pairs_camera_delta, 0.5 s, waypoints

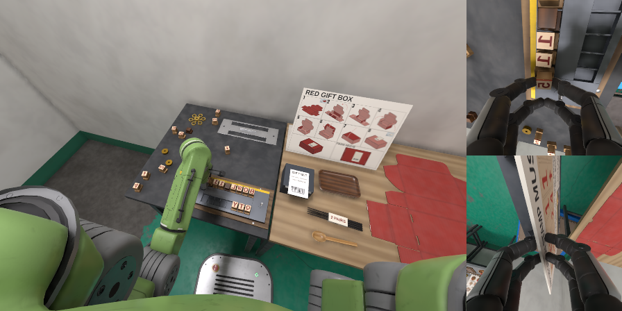R 657 418 223, 34 65 67, 0 -72 70, 0, tips 18 -7 146, 18 7 146, -18 7 146, -18 -6 146. L -124 98 741, -6 41 91, -23 88 -41, 18, tips 18 16 147, 18 -18 147, -18 -6 143, -18 6 143. Base. Head 8 55. Camera 1541, 0 -57 -82

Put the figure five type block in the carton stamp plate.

R: position x=-1 y=-1 z=-1 rotation rx=-0.6 ry=+0.1 rz=-0.1 grip=+1 thumb thumb_x=+0 thumb_y=+25 thumb_z=-16 index index_x=+0 index_y=-35 index_z=-24 middle middle_x=+1 middle_y=-34 middle_z=-22 ring ring_x=+1 ring_y=+37 ring_z=-28 | L: position x=+4 y=+3 z=+2 rotation rx=-0.9 ry=-9.9 rz=+6.5 grip=-15 thumb thumb_x=+0 thumb_y=-14 thumb_z=-6 index index_x=+0 index_y=+22 index_z=-9 middle middle_x=+0 middle_y=+9 middle_z=-4 ring ring_x=+0 ring_y=-8 ring_z=-4 | base forward=+0 left=+0 turn_left=+0.0
